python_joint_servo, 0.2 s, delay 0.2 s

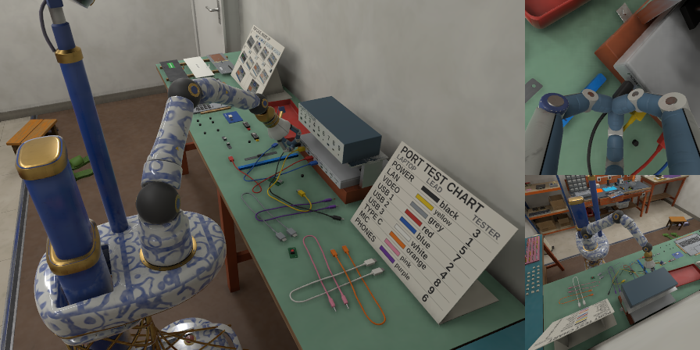R joints -64 54 -37 77 13 29 107, 615 383 862, 56 2 -83, 30 -94 17, 0, tips 0 -7 134, 6 4 131, -5 8 134. Torso joints 473. Base. Camera 26 -916 1722, 27 77 -57, 94 -35 -3
arm.servo_j([-1.122, 0.949, -0.654, 1.350, 0.229, 0.505, 1.862])
arm.gripper.move(0.000)
arm.move_thumb(0.000, -0.007, 0.134)
arm.move_index(0.006, 0.004, 0.131)
arm.move_middle(-0.005, 0.008, 0.134)
torso.move(0.473)
base.move(0.000, 0.000, 0.000)

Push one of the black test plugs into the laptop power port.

arm.servo_j([-1.122, 0.949, -0.654, 1.350, 0.230, 0.506, 1.862])
arm.gripper.move(0.012)
arm.move_thumb(0.000, -0.014, 0.132)
arm.move_index(0.011, 0.007, 0.133)
arm.move_middle(-0.013, 0.007, 0.132)
